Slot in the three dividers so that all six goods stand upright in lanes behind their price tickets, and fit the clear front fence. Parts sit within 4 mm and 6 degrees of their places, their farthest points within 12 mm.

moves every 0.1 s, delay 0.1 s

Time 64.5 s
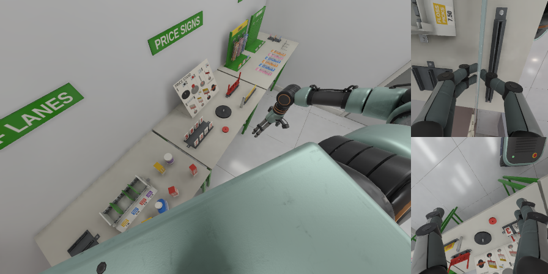C559 R584655354500600500409500458126t500425646i512574647m488574647e623556299 L395701216489599507581513443000t500507645i512493647m488492646e415595152

L500488555
L501490554
L502493555500500499500
L504496555
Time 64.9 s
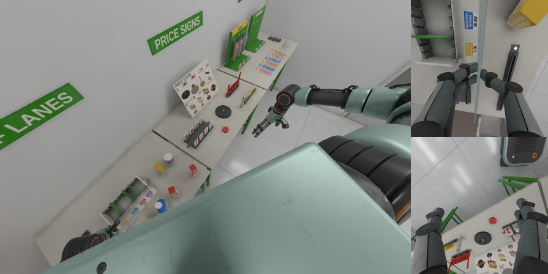C559 R584655354500600500409500458126t500425646i512574647m488574647e623556299 L395697239489599507581513443000t500507645i512493647m488492646e423612166

L504501552499500498500
L505506547499500498500
L504511535500500498500
L503514518500500499500
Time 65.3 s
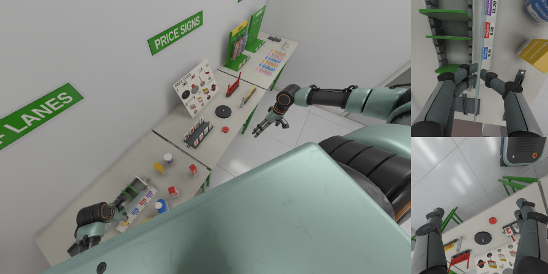C559 R584655354500600500409500458126t500425646i512574647m488574647e623556298 L397698260492599506581510442000t500507645i512493647m488492646e432624186

L501510505
hold
L499500498
hold
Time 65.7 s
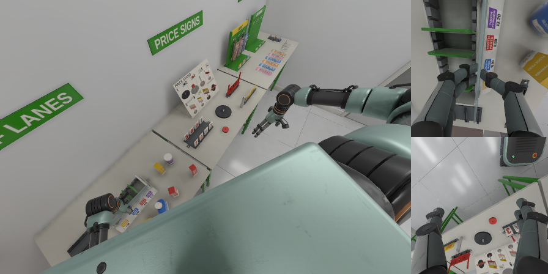C559 R584655354500600500409500458126t500425646i512574647m488574647e623556298 L398701263492600506581510442000t500507645i512493647m488492646e433625189

hold
L498503500500498500500
L497507501500497500500
L497510501500498499500
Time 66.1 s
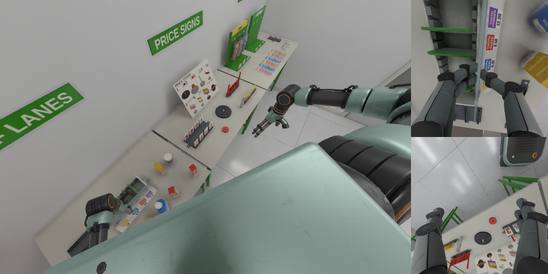C559 R584655354500600500409500458126t500425646i512574647m488574647e623556298 L397703263492600505582510444000t500507645i512493647m488492646e433625190

L498512499
L499516498499499499500
L499521498498500498500
L499524499
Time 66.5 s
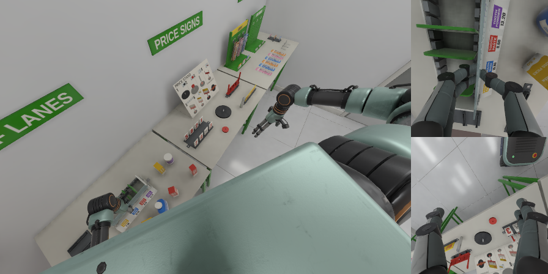C559 R583655354500600500409500458126t500425646i512574647m488574647e622556299 L396706265493600505583509445000t500507644i512493646m488492646e431626193

L499524499499500498500
L499521499
hold
hold
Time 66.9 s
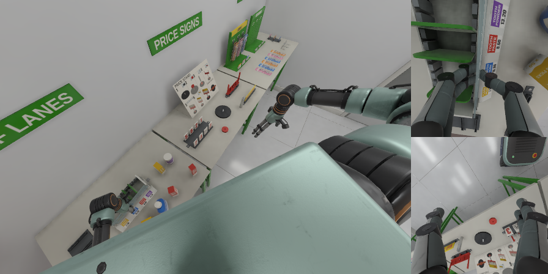C559 R583655355499600500409500458126t500425646i512574647m488574647e621556300 L395709265494600505583508445000t500506643i512492647m488491645e430626195

hold
L498519500
L498521500
hold
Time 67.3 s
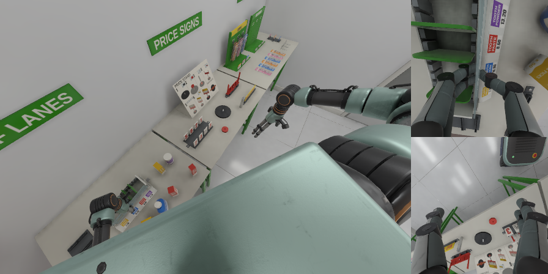C559 R583655355500600500409500458126t500425646i512574647m488574647e621556300 L395710265494600505583508445000t500506643i512492647m488491645e430627195

hold
hold
hold
L498519500
L498521500
